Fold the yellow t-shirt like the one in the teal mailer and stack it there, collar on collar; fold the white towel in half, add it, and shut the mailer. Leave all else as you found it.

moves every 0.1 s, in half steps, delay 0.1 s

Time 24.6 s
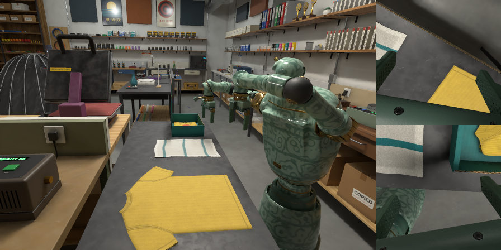C518 R535603590499600500463500593110e583559643 L562582499500600500538500408110e596527435

hold
B501502499
B503506497
R502498499 L502500499 B506511494
B510517492
B514523489
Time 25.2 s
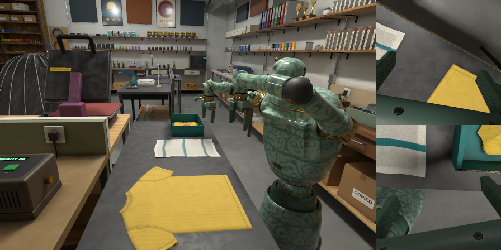C518 R535602588499600500464500593110e583559641 L562582497500600500537500407110e595527434

B517529486
B519534483
B521537481
B523540480
R500500500 L500498500 B525544479
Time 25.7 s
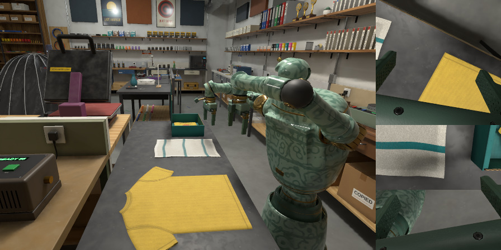C518 R536602576499600500470500595110e587559628 L558582484500600500532500405110e588527420

B527547477
B528547476
B529548476
B528548477
B527547477
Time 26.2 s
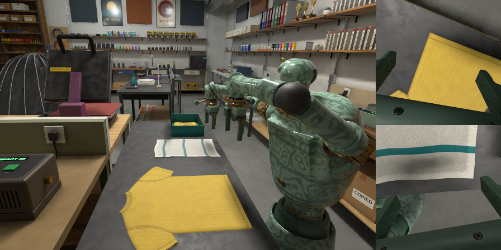C518 R536603559499600500478500598110e591559606 L549582465500600500524500403110e575527399

B526545478
B525543479
B523540480
B521536482
B518532484
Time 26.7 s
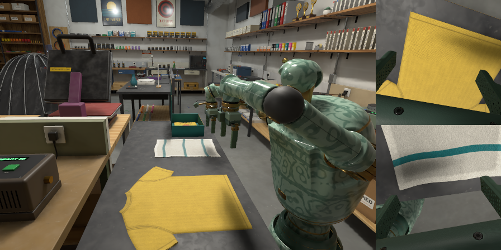C518 R534602542500600500485500599110e593559586 L541582448500600501516501401110e561527380

B516527486
B512522489
B509516492
B506510495
hold
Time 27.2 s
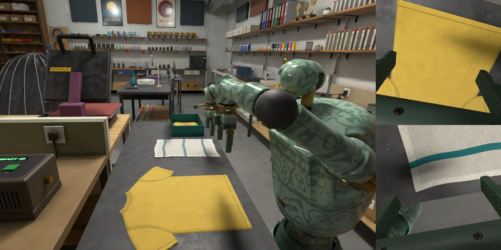C518 R533602534499600500490500599110e594559574 L536582440500600501512501401110e552527370

hold
hold
hold
hold
hold
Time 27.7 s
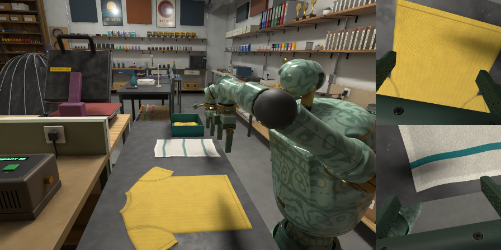C518 R533602534499600500490500599110e594559573 L536582440500600500512500401110e551527369

hold
R486498488500494500496 L502506506500490500496
R469498476500488500492 L504516512500482500492
R457502470500484500500 L502522516500476500500
R451500469501482502496 L503522518500476500496
R453496465501480502500e432528474 L505520516500474500500
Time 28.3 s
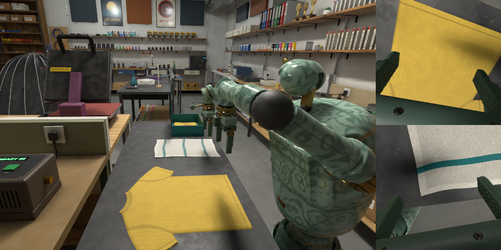C518 R528603530500600499483501599102e582574571 L536585442500600500523500403102e550528371

R455496464501480502495e441510475 L505520516500472500495
R452498463500478500500e442504473 L504522519500472500500
R451500462500478500495e443500471 L506526521500470500495
R448498461500478500500e443496468 L506526521501468502500
R449496459501476502494e447496467 L507526522501468502494
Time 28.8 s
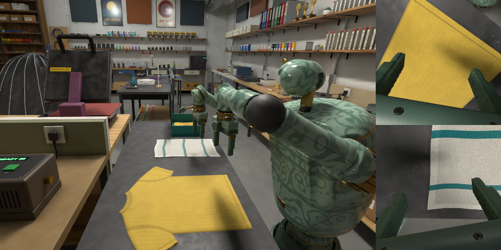C518 R516603521500600500465500594088e565578563 L537591447500600500546500411088e548532376

R446498458501474502500e447494463 L507528522500466500500
R445498457498474501494e448492461 L505530524500464500494
R445500457498474501500e450490460 L504530525500462500500
R445500457500474500494e453492458 L507530525500462500494
R445498457500474500500e453488455 L507530525501462502500
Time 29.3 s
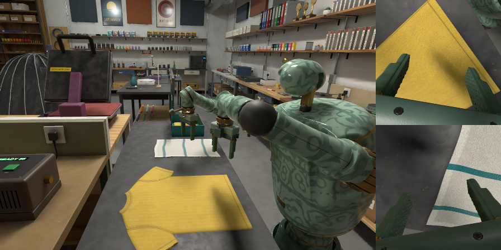C518 R501602511500600500445500583076e551576553 L538598453500600500572500431076e546537382

R446498455498474501494e457488453 L507532525501464502494
R446502455500474503500e459488453 L507532525500464500500
R449504459500474503495e465492454 L507528525500464500495
R453512461498474501500e469496456 L505528524500464500500
R454518462498474501495e469502453 L504526522501466502495
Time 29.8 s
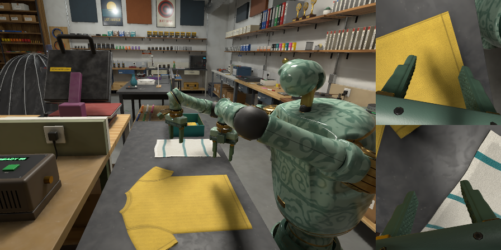C518 R487603500500600501427500568059e540572541 L539607460500600500591500458059e544542389

R457524463498476501500 L507528522501468502500
R459526466498478501496 L506526521500468500496
R463530468498480501500 L504524519500470500500
R464532469498480501496 L503522518500472500496
R467532470500482500500 L506520518500474500500
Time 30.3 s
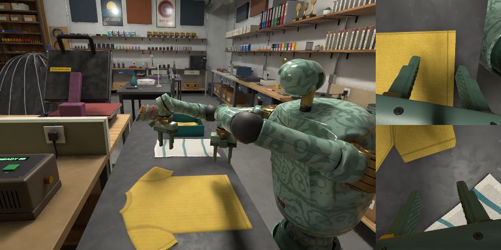C518 R475608491500600500414500551050e533575528 L540614465500600500599500487050e544547394

R469530473500482500496 L505520516500476500496
R473530475498482501500 L505518516501478502500
R476528478498484501500 L504518515501478502500
R485518486 L504510509500486500500
L502504503
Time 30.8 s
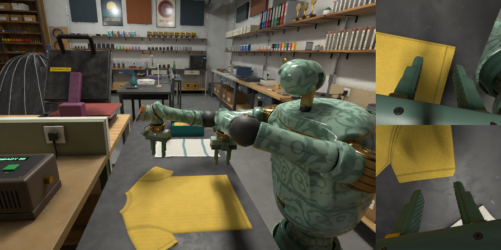C518 R467616484501600500407501536042e529580516 L541619470500600500600500509042e544551399

hold
hold
hold
hold
R502498499 L502498499
L502496499
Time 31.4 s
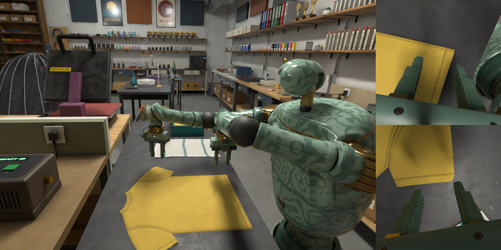C518 R466617483500600500407500536042e529580515 L541620470500600500599500511042e544552399

hold
hold
hold
R503514500501502502500 L500514500
R503532500501504502500 L500528500
R503548500500508500500 L497538500501500502500
